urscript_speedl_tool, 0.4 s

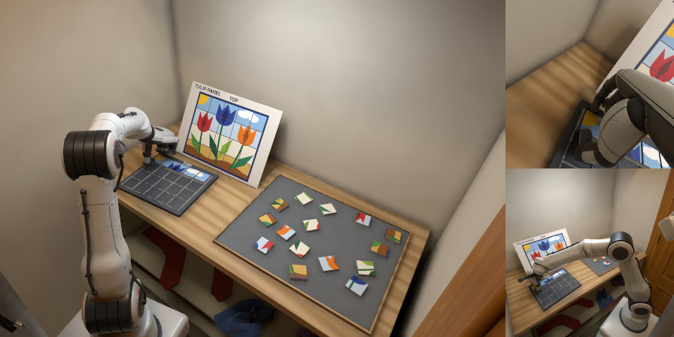R -348 834 1085, -11 99 6, 47 0 88, 24, tips 24 35 155, 24 98 157, 9 64 89, -14 61 80, -31 59 72. Base. Camera 858, 2 62 78, 100 -4 0

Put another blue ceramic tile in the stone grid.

speedl(in_tool([-0.001, 0.000, 0.002, 0.00, 0.00, 0.00]), a=5)
rq_move(202)
set_thumb([-0.001, -0.006, 0.000])
set_index([-0.003, 0.005, 0.000])
set_middle([0.000, -0.003, 0.020])
set_ring([0.001, -0.006, 0.013])
set_little([0.001, -0.006, 0.019])
set_base([0.000, 0.000, 0.000])
